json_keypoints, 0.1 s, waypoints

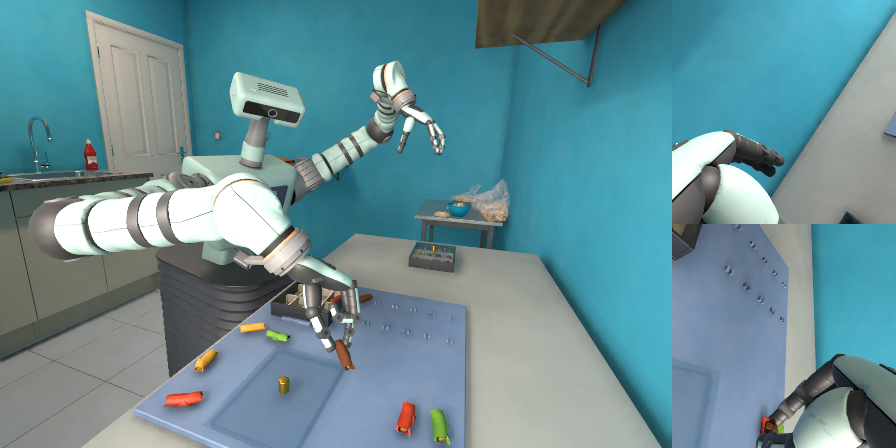R 665 -348 87, 38 -24 -89, 52 85 0, 3, tips 13 28 105, 13 49 106, 6 37 57. L 561 159 318, 0 0 -100, -100 0 0, 81, tips 13 10 103, 18 -89 104, 3 -90 105. Camera 868 -657 329, -55 80 -24, 82 57 2
{"right": {"points": [620.0, -320.1, 194.4, 659.6, -358.0, 87.0, 671.4, -338.6, 86.9], "thumb": [13.1, 27.9, 104.6], "index": [13.2, 49.5, 105.6], "middle": [5.5, 37.0, 57.5]}, "left": {"points": [561.4, 158.5, 437.9, 511.0, 158.6, 318.0, 611.6, 158.5, 317.9], "thumb": [12.7, 10.3, 103.3], "index": [17.8, -89.0, 104.3], "middle": [3.4, -89.5, 105.3]}}

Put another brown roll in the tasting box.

{"right": {"points": [603.0, -281.4, 201.0, 625.6, -315.4, 87.7, 639.2, -300.8, 87.8], "thumb": [12.9, 33.4, 102.9], "index": [14.0, 43.9, 104.0], "middle": [5.5, 37.0, 57.3]}, "left": {"points": [561.3, 158.3, 437.8, 510.9, 158.4, 317.9, 611.5, 158.4, 317.8]}}
